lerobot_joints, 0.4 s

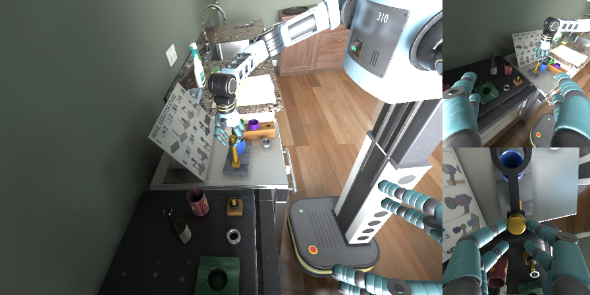R joints 71 8 -81 68 70 -88 -102, 512 4 182, 0 0 -100, -95 32 0, 26, tips 18 -21 131, 19 21 131, -19 20 131, -19 -20 131. L joints -36 41 71 106 -57 93 -144, 323 466 400, 64 -68 -36, -69 -71 11, 112, tips 19 66 131, 19 -66 131, -19 -66 131, -19 66 131. Torso joints 869. Base. Camera 470 578 677, 11 -73 -67, -99 -1 -15
{"right_j1.pos": 70.9, "right_j2.pos": 7.8, "right_j3.pos": -81.3, "right_j4.pos": 68.2, "right_j5.pos": 70.0, "right_j6.pos": -88.2, "right_j7.pos": -102.4, "right_grip.pos": 23, "right_thumb_x.pos": 18.1, "right_thumb_y.pos": -21.0, "right_thumb_z.pos": 131.0, "right_index_x.pos": 18.6, "right_index_y.pos": 21.4, "right_index_z.pos": 131.1, "right_middle_x.pos": -18.6, "right_middle_y.pos": 20.2, "right_middle_z.pos": 131.0, "right_ring_x.pos": -18.6, "right_ring_y.pos": -20.1, "right_ring_z.pos": 130.9, "left_j1.pos": -35.6, "left_j2.pos": 41.5, "left_j3.pos": 71.4, "left_j4.pos": 105.9, "left_j5.pos": -57.2, "left_j6.pos": 93.1, "left_j7.pos": -143.7, "left_grip.pos": 100, "left_thumb_x.pos": 18.6, "left_thumb_y.pos": 66.1, "left_thumb_z.pos": 131.0, "left_index_x.pos": 18.6, "left_index_y.pos": -66.2, "left_index_z.pos": 131.0, "left_middle_x.pos": -18.6, "left_middle_y.pos": -66.2, "left_middle_z.pos": 131.0, "left_ring_x.pos": -18.6, "left_ring_y.pos": 66.2, "left_ring_z.pos": 131.0, "t1.pos": 869.3, "forward.pos": 0.0, "left.pos": 0.0, "turn_left.pos": 0.0}

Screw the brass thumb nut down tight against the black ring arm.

{"right_j1.pos": 70.9, "right_j2.pos": 7.7, "right_j3.pos": -81.3, "right_j4.pos": 68.0, "right_j5.pos": 70.1, "right_j6.pos": -88.1, "right_j7.pos": -102.8, "right_grip.pos": 24, "right_thumb_x.pos": 19.1, "right_thumb_y.pos": -21.0, "right_thumb_z.pos": 131.0, "right_index_x.pos": 18.6, "right_index_y.pos": 22.4, "right_index_z.pos": 131.1, "right_middle_x.pos": -18.6, "right_middle_y.pos": 12.7, "right_middle_z.pos": 131.0, "right_ring_x.pos": -18.6, "right_ring_y.pos": -12.6, "right_ring_z.pos": 130.9, "left_j1.pos": -35.6, "left_j2.pos": 41.5, "left_j3.pos": 71.4, "left_j4.pos": 105.9, "left_j5.pos": -57.2, "left_j6.pos": 93.1, "left_j7.pos": -143.6, "left_grip.pos": 100, "left_thumb_x.pos": 18.6, "left_thumb_y.pos": 66.1, "left_thumb_z.pos": 131.0, "left_index_x.pos": 18.6, "left_index_y.pos": -66.2, "left_index_z.pos": 131.0, "left_middle_x.pos": -18.6, "left_middle_y.pos": -66.2, "left_middle_z.pos": 131.0, "left_ring_x.pos": -18.6, "left_ring_y.pos": 66.2, "left_ring_z.pos": 131.0, "t1.pos": 869.3, "forward.pos": 0.0, "left.pos": -0.1, "turn_left.pos": 0.0}
